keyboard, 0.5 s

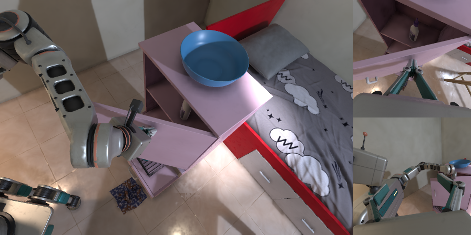R -375 187 -281, -10 7 99, 99 2 10, 144. L -9 549 223, 38 80 45, 77 -1 -64, 0. Camera 1612, 12 88 45, 99 -14 0

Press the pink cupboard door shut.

L> d39 f1 w88 i4 q15 l3
